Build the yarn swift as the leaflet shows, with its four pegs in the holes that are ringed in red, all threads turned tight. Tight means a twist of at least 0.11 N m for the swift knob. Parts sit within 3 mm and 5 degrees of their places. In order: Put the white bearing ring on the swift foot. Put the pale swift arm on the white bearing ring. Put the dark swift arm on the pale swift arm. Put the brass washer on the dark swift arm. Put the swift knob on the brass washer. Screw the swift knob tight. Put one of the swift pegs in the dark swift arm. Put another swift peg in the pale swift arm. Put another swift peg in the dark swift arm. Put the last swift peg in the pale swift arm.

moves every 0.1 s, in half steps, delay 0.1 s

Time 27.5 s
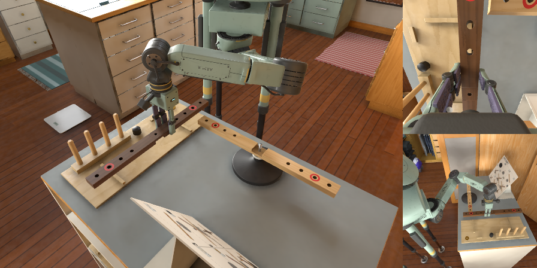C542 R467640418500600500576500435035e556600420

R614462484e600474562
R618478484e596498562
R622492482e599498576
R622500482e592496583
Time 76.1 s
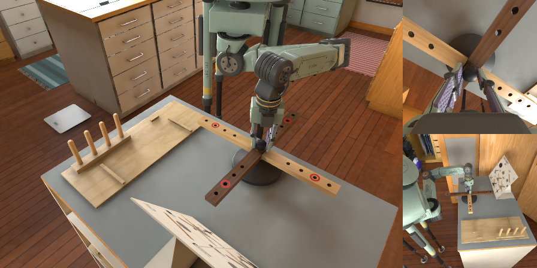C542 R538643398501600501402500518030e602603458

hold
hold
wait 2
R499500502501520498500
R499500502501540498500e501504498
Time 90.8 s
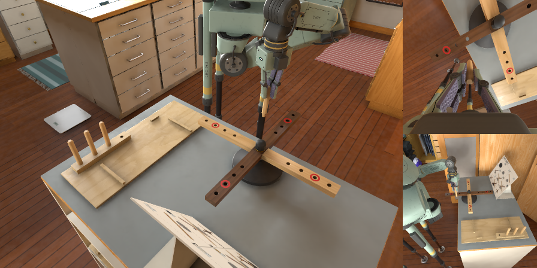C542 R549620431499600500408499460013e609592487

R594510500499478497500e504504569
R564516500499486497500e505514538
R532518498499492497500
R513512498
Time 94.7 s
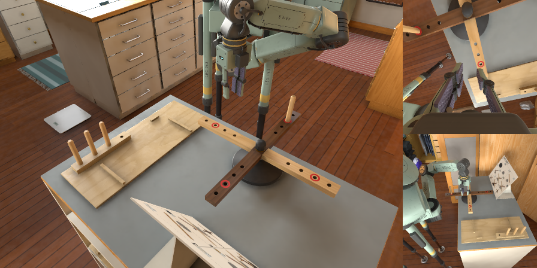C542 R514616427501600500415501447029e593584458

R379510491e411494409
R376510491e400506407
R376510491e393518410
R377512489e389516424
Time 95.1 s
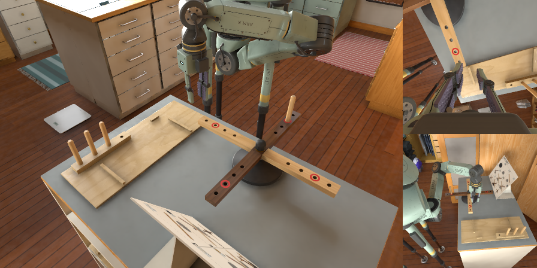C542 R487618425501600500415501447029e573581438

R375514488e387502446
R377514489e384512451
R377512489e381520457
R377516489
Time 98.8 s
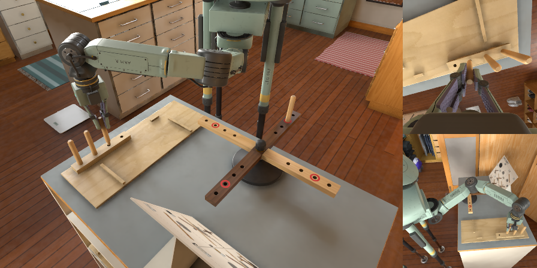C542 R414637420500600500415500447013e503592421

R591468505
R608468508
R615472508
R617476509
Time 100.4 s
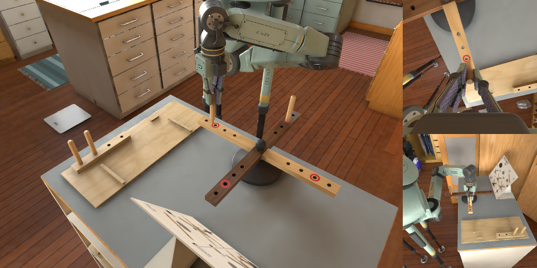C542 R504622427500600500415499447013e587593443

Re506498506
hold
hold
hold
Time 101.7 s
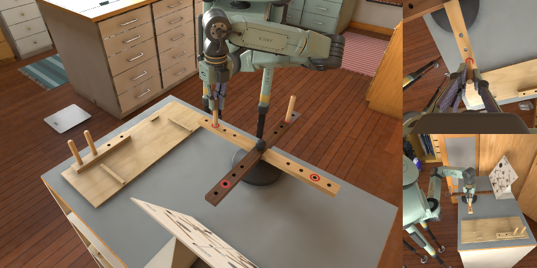C542 R505628427500600500415500447013e589595444

R500508500
R500506500499500502517
hold
R500500500500500500500
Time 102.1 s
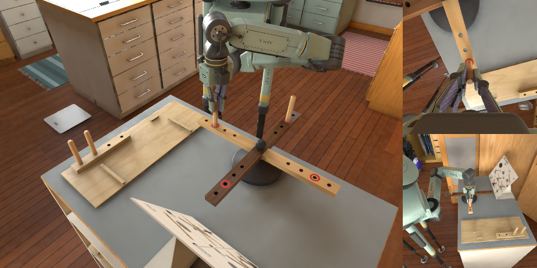C542 R505629427500600500415499447014e589596444

hold
hold
hold
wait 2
R500480500
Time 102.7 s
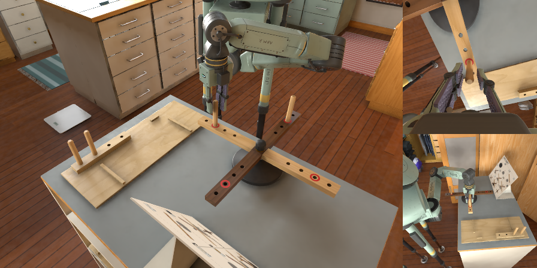C542 R505629427500600500415500447030e589596444

R500458500
R497448501
R489448498
R465458492
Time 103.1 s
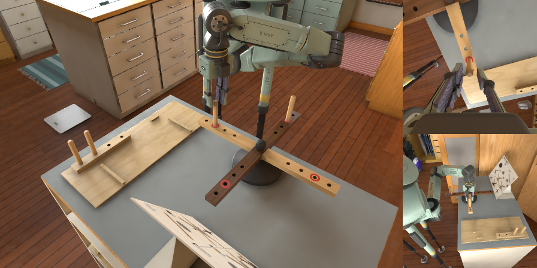C542 R505623427500600500415500447030e588593444

R435470488
R405486483
R387496481e406456458
R379504479e396472452
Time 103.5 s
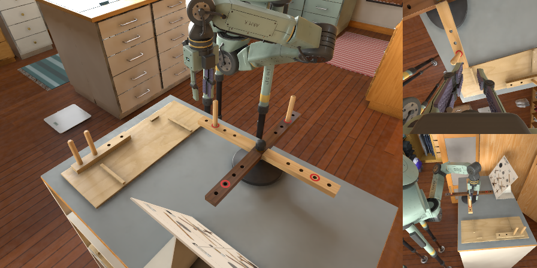C542 R492615424500600500415500447030e575585438

R377508478e387502439
R374512478e385506447
R376516479
R379516479e387508470
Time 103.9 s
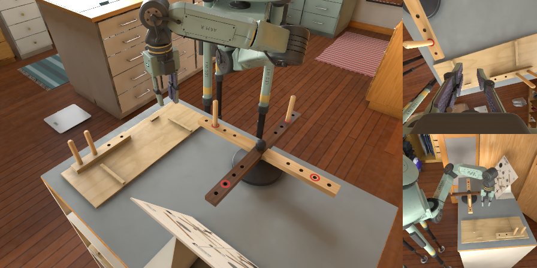C542 R465616420501600501415501447030e551582426

R377516478e379530467
R374520478e377530478
R379522479
R379522479
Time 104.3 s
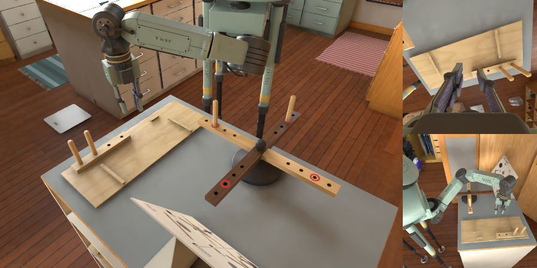C542 R438620415501600501415501447030e524585421

R382526478
R388532480
R406534484
R438532490
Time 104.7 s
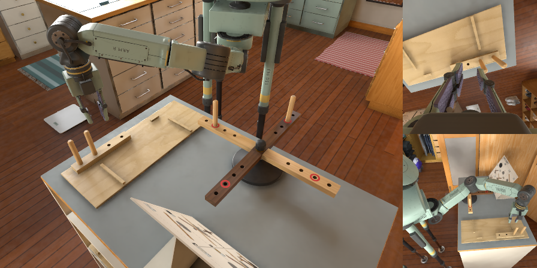C542 R413625411501600501415501447030e498589424

R468528492
R489518495
R497506498
hold
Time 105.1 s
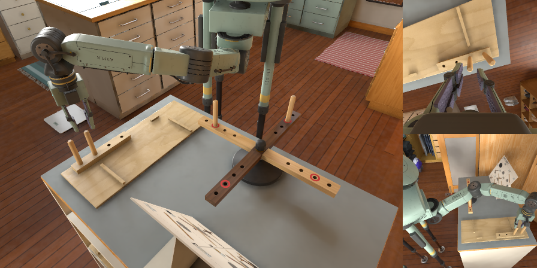C542 R404630409500600500415500447030e490593426

hold
R500516500
R500532500
R500542500
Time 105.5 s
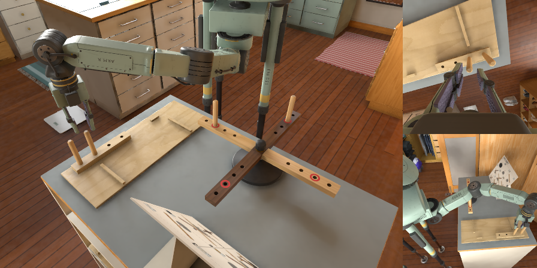C542 R404633409500600500415500447030e490593425

R500542500
R500540500
R501532498
R500520500
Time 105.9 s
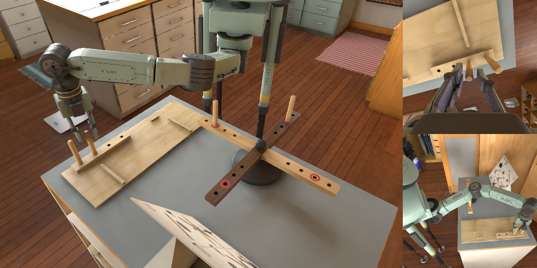C542 R404642409500600500415500447030e492597423

hold
hold
R500498500500500500478
hold
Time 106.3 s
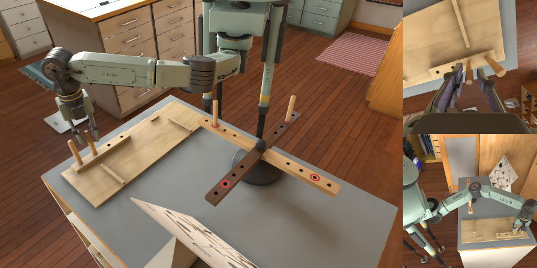C542 R404643409500600500415500447030e492598422

R500500500
hold
hold
hold
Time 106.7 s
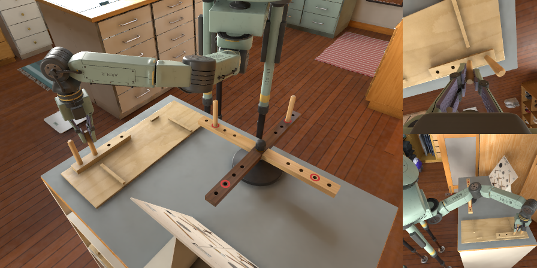C542 R404643409500600500415500447013e492598422

hold
hold
R500482500
R503466499
R516460493
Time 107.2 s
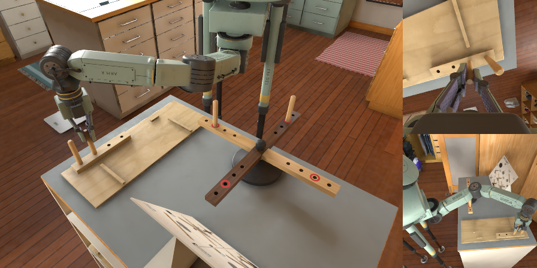C542 R404640409500600500415500447013e492598423

R533466485
R565470472
R593470461
R610472453
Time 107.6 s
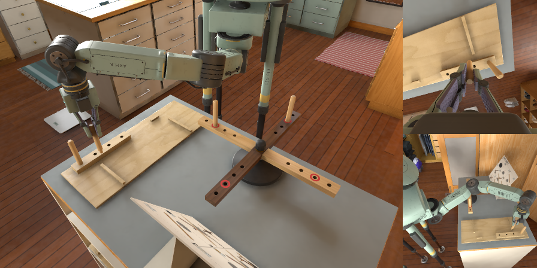C542 R414633405500600499415499447013e499594422

R615474451
R618478451
R617480452
R617482452
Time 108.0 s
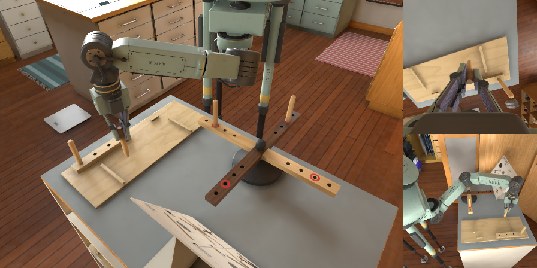C542 R440628394499600499415499447013e521591418

R616484450
R616486450
R616484450
R618486451
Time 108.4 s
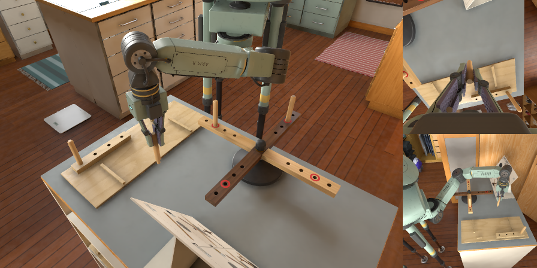C542 R465624384499600500415499447013e541591419

R621488450
R615490451
R616492450
R608498454
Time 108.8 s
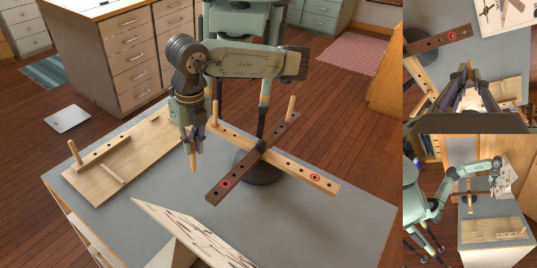C542 R491621373499600500415499447013e557592423

R595504460
R565512472
R533516485
R510512495
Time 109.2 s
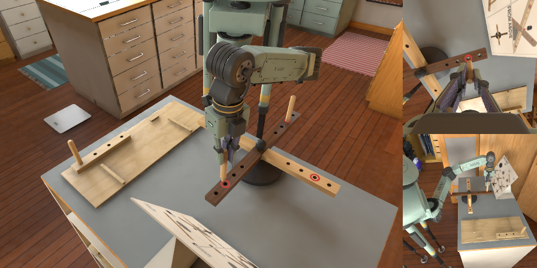C542 R508622366499600500415499447013e566594427

R503504499
hold
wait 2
R498502499
hold
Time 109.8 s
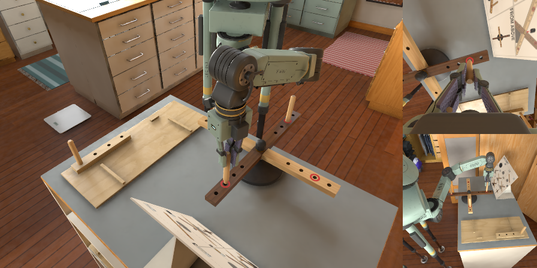C542 R509624365500600500415500447013e567595427

R500506500
R500510500
R500512500
R500512500
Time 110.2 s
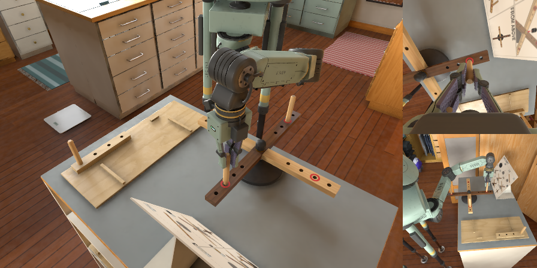C542 R509625365500600500415500447013e567596427

R500512500
R500512500
R500510500
R500508500
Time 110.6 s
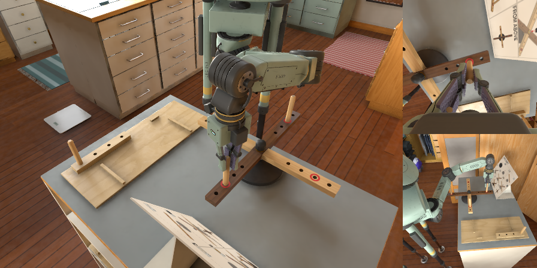C542 R509628365500600500415500447013e568597427

R500506500500500500516
R500504500
hold
hold
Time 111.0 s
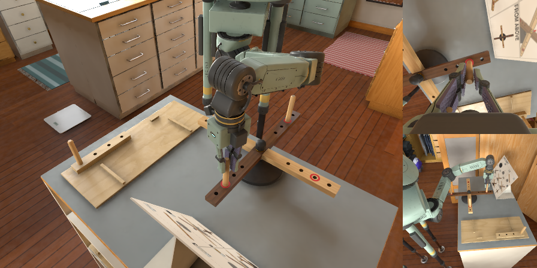C542 R509629365500600500415500447019e569598427

hold
hold
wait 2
R500480500
R500458500
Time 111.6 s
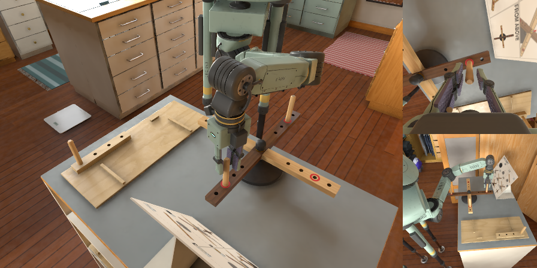C542 R509629365500600500415500447029e569598427

R496446502
R488448504
R462460512
R432472519
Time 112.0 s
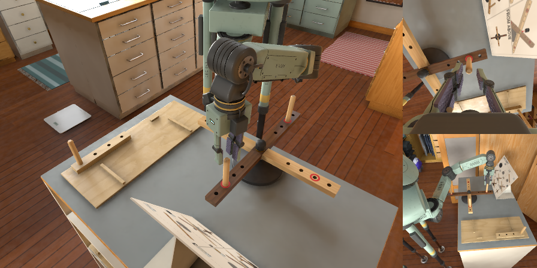C542 R509620365500600500415500447029e565593427

R403484527
R387494534
R378502537
R381506537
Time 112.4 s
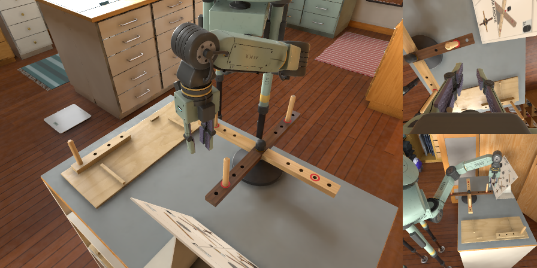C542 R489615371500600500415500447029e553589423

R378508537
R376510536
R382512535
R382512535
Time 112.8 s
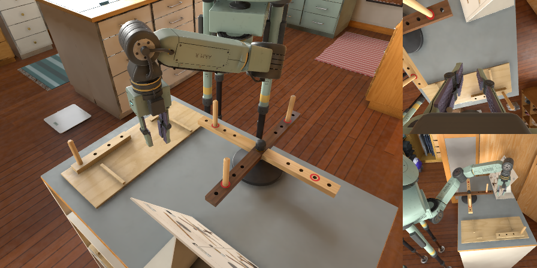C542 R462617379500600500415500447029e536588420

R379514535
R379516535
R378518537
R382518535
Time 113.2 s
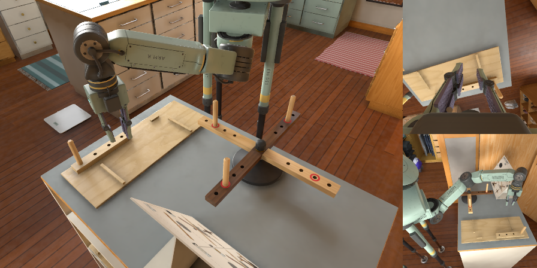C542 R436620387500600500415500447029e514589420

R379520535
R382524535
R391526531
R408528527
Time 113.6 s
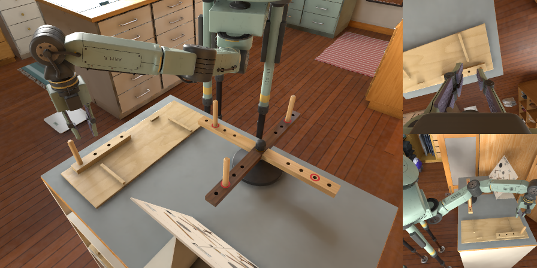C542 R410624395500600500415501447029e489592426

R440528517499500502500
R470526507
R489516498
hold
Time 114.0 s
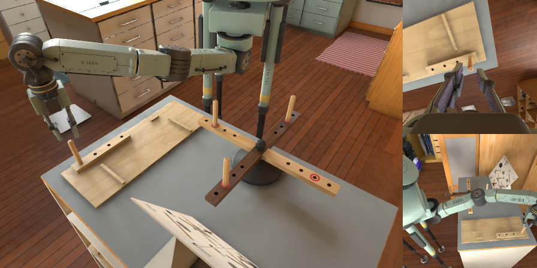C542 R396630399500600500415500447029e474596434

hold
hold
R500516500
R500532500
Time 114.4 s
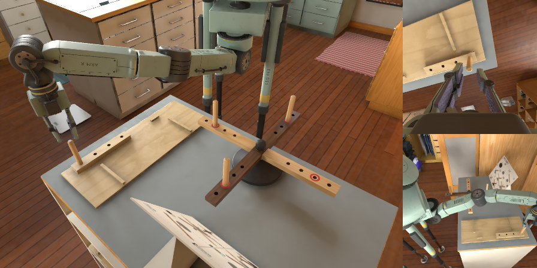C542 R395630399500600500415500447029e474596434

R500542500
R500542500
R500538500
R501532498
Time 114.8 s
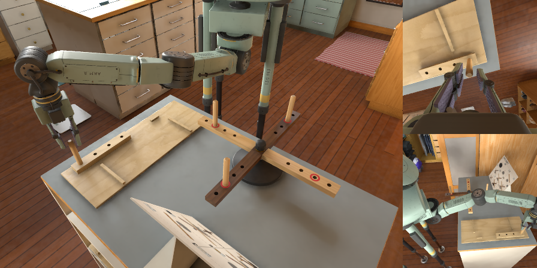C542 R395639399500600500415500447029e477599430

R500518500
hold
hold
R500500500500500500478
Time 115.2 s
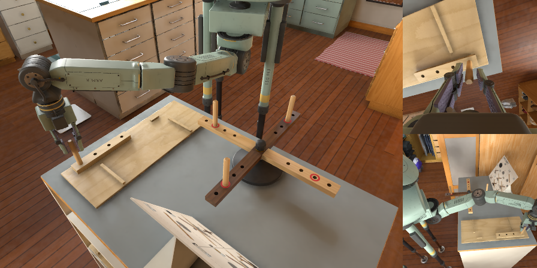C542 R395643399500600500415500447029e478601429

hold
hold
hold
hold
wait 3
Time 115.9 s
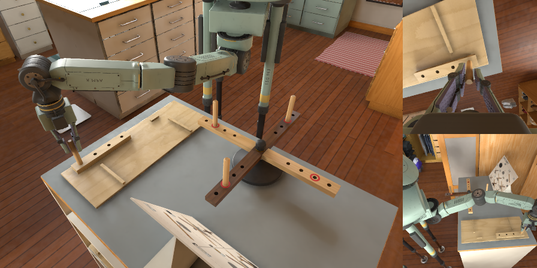C542 R395643399500600500415500447019e478601429

hold
hold
hold
hold
R500484500
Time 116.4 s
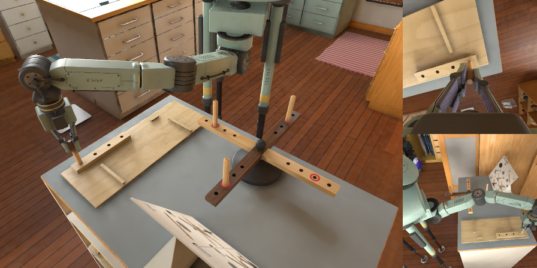C542 R395643399500600500415500447013e478601429

R503466499
R515456498
R534458495
R567464487
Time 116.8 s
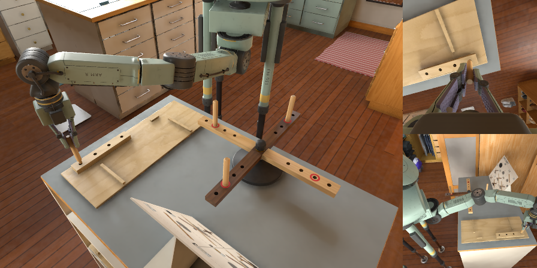C542 R396637399500600500415500447013e479598430

R596466482500498500500
R613470481503496499500
R621476479
R623482480503498499500
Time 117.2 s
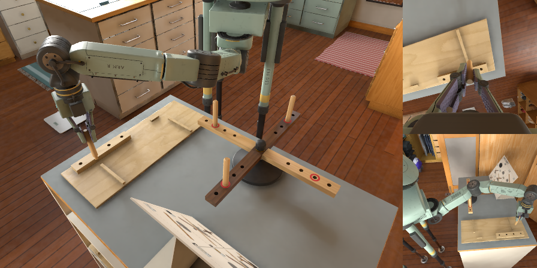C542 R415630395499600499416499446013e498594422

R623484480
R621486479501496498500
R622488477e608488504
R621490479
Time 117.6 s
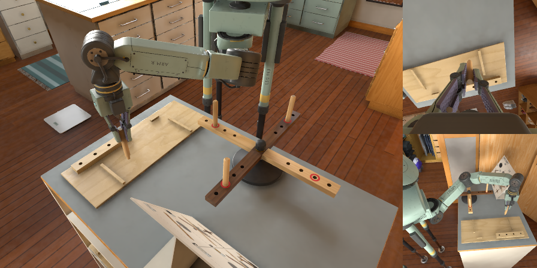C542 R442626391499600499417499444013e525591418

R623490480504498498500
R624490478503496499500
R620492478501496498500
R624492478
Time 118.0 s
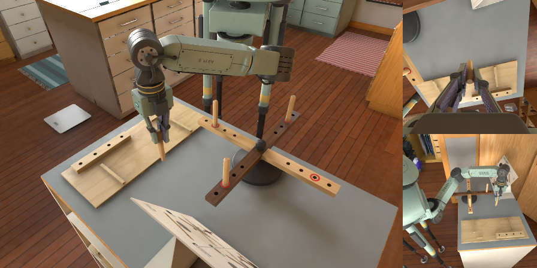C542 R468624387499600500418499443013e548591421

R626492479501498498500
R622494477
R622494477501496498500
R621494479
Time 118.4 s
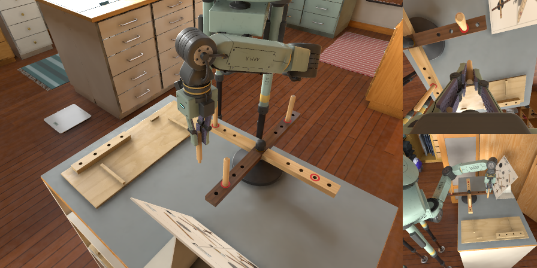C542 R495622382499600500419499442013e567593428

R621496479e564486552
R621496479500498500500e558480555
R624494478500496500500
R620498478
